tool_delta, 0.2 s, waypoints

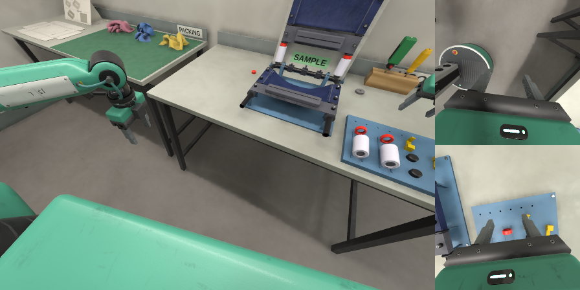R 667 355 440, 17 94 29, 87 0 -50, 64. L -258 400 382, 0 100 0, 27 0 96, 72. Base. Head 15 51. Camera 1294, 0 78 63, 100 0 0

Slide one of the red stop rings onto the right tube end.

R487481506500500500488 L500500500
